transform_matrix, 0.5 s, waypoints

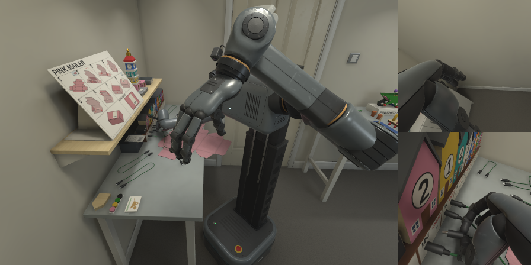R 253 -667 26, 28 -26 -92, -68 -73 0, 0, tips 15 33 108, 24 52 110, 6 45 63, -14 43 56. L 557 240 523, 0 0 -100, -100 0 0, 96, tips 17 13 122, 29 -106 123, 6 -107 125, -18 -107 121. Base. Camera 769 509 743, -53 -68 -51, -79 61 0
right matrix: 0.675 -0.683 0.279 0.253 -0.631 -0.730 -0.261 -0.667 0.382 0.000 -0.924 0.026; gripper: 0.000; thumb: 0.015 0.033 0.108; index: 0.024 0.052 0.110; middle: 0.006 0.045 0.063; ring: -0.014 0.043 0.056
left matrix: 0.000 -1.000 0.000 0.557 -1.000 0.000 0.001 0.240 -0.001 0.000 -1.000 0.523; gripper: 0.096; thumb: 0.017 0.013 0.122; index: 0.029 -0.106 0.123; middle: 0.006 -0.107 0.125; ring: -0.018 -0.107 0.121
base: 0.000 0.000 0.000

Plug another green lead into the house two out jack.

right matrix: 0.574 -0.759 0.309 0.256 -0.727 -0.645 -0.234 -0.669 0.376 -0.090 -0.922 0.023; thumb: 0.018 0.040 0.105; index: 0.023 0.046 0.106
left matrix: 0.000 -1.000 0.001 0.557 -1.000 0.000 0.001 0.240 -0.001 -0.001 -1.000 0.523
base: 0.000 0.000 -0.001
